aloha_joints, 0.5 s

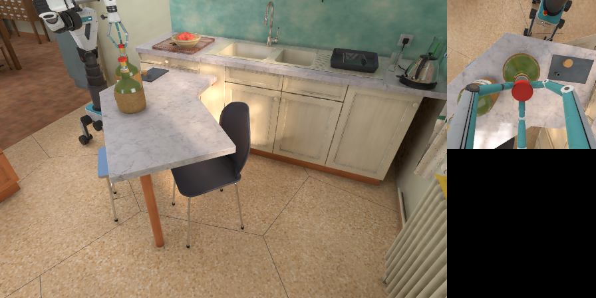R joints 125 36 -99 97 114 -94 -16, 605 -142 1080, 3 2 -100, 24 97 3, 40, tips 0 -24 197, 22 15 198, -24 15 198. Torso joints 274. Base. Camera 2140 -1363 1611, -42 68 -60, 85 52 1
[2.190, 0.631, -1.724, 1.697, 1.983, -1.646, -0.278, 0.23, 0.000, -0.024, 0.197, 0.022, 0.015, 0.198, -0.024, 0.015, 0.198, 0.274, 0.000, 0.000, 0.000]

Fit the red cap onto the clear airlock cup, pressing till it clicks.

[2.184, 0.627, -1.723, 1.689, 1.984, -1.653, -0.282, 0.09, 0.000, -0.024, 0.198, 0.023, 0.015, 0.199, -0.024, 0.014, 0.199, 0.272, 0.000, 0.000, 0.000]
